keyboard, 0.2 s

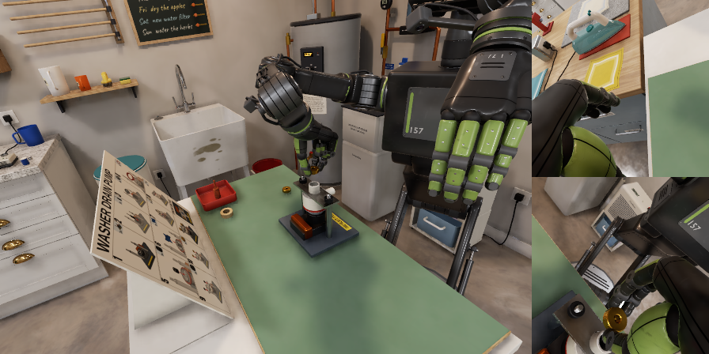R 73 313 574, 1 100 -1, 69 0 73, 19, tips 15 30 124, 24 65 125, 6 64 125, -10 43 56, -22 41 51. L 220 192 316, 0 100 0, 65 0 76, 96, tips 15 12 123, 21 -106 124, 4 -106 125, -13 -107 122, -28 -104 102. Base. Camera 496, -6 49 87, 99 12 0

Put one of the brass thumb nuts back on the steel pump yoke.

R> d12 f2 s36 q14 x15 L> d1
